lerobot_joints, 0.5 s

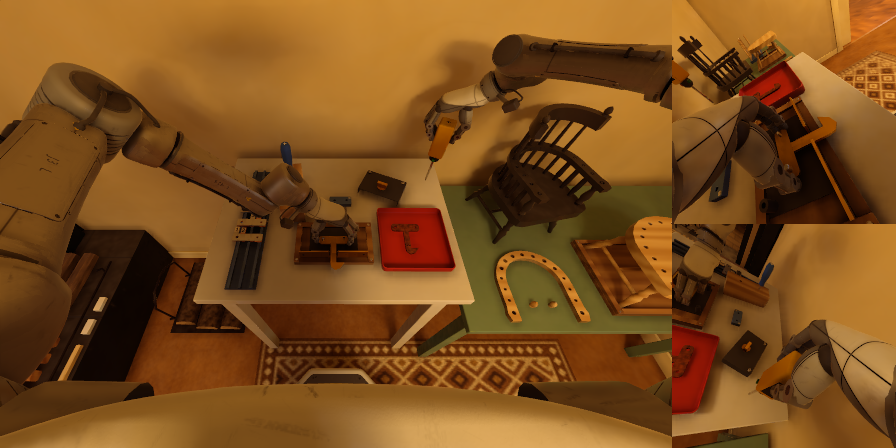R joints 81 63 -87 81 122 -45 -44, 739 -292 223, 4 -2 -100, 43 90 0, 36, tips 14 23 134, 24 75 136, 7 75 135, -11 75 131. L joints 82 36 -125 93 -1 11 79, 525 6 32, -10 -2 -100, -5 100 -2, 77, tips 11 -3 134, 26 -95 136, 7 -97 135, -11 -46 60. Torso joints 844. Base. Head 0 55. Camera 130 -2 681, 57 0 -82, 0 -100 0
{"right_j1.pos": 81.2, "right_j2.pos": 62.8, "right_j3.pos": -87.0, "right_j4.pos": 80.9, "right_j5.pos": 122.5, "right_j6.pos": -44.8, "right_j7.pos": -44.5, "right_grip.pos": 34, "right_thumb_x.pos": 14.1, "right_thumb_y.pos": 23.4, "right_thumb_z.pos": 133.7, "right_index_x.pos": 24.2, "right_index_y.pos": 75.2, "right_index_z.pos": 135.6, "right_middle_x.pos": 6.6, "right_middle_y.pos": 75.4, "right_middle_z.pos": 135.4, "right_ring_x.pos": -10.8, "right_ring_y.pos": 75.5, "right_ring_z.pos": 131.2, "left_j1.pos": 82.4, "left_j2.pos": 36.1, "left_j3.pos": -125.4, "left_j4.pos": 92.9, "left_j5.pos": -0.8, "left_j6.pos": 10.9, "left_j7.pos": 79.0, "left_grip.pos": 75, "left_thumb_x.pos": 10.7, "left_thumb_y.pos": -2.5, "left_thumb_z.pos": 134.2, "left_index_x.pos": 25.6, "left_index_y.pos": -95.4, "left_index_z.pos": 135.7, "left_middle_x.pos": 7.2, "left_middle_y.pos": -96.8, "left_middle_z.pos": 135.3, "left_ring_x.pos": -10.8, "left_ring_y.pos": -46.4, "left_ring_z.pos": 59.8, "t1.pos": 844.4, "forward.pos": 0.0, "left.pos": 0.0, "turn_left.pos": 0.0, "pan.pos": 0.0, "tilt.pos": 54.9}

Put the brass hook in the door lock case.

{"right_j1.pos": 81.3, "right_j2.pos": 62.9, "right_j3.pos": -87.1, "right_j4.pos": 81.0, "right_j5.pos": 122.4, "right_j6.pos": -44.7, "right_j7.pos": -44.3, "right_grip.pos": 20, "right_thumb_x.pos": 19.1, "right_thumb_y.pos": 62.4, "right_thumb_z.pos": 119.7, "right_index_x.pos": 22.2, "right_index_y.pos": 52.1, "right_index_z.pos": 127.6, "right_middle_x.pos": 6.0, "right_middle_y.pos": 63.3, "right_middle_z.pos": 131.4, "right_ring_x.pos": -11.7, "right_ring_y.pos": 70.5, "right_ring_z.pos": 130.2, "left_j1.pos": 82.9, "left_j2.pos": 36.2, "left_j3.pos": -125.7, "left_j4.pos": 93.3, "left_j5.pos": -0.7, "left_j6.pos": 11.0, "left_j7.pos": 79.3, "left_grip.pos": 77, "left_thumb_x.pos": 10.7, "left_thumb_y.pos": -1.8, "left_thumb_z.pos": 134.5, "left_index_x.pos": 25.5, "left_index_y.pos": -96.4, "left_index_z.pos": 135.7, "left_middle_x.pos": 7.1, "left_middle_y.pos": -97.3, "left_middle_z.pos": 135.7, "left_ring_x.pos": -11.5, "left_ring_y.pos": -46.0, "left_ring_z.pos": 59.9, "t1.pos": 844.5, "forward.pos": 0.0, "left.pos": -0.1, "turn_left.pos": 0.0, "pan.pos": 0.0, "tilt.pos": 54.9}
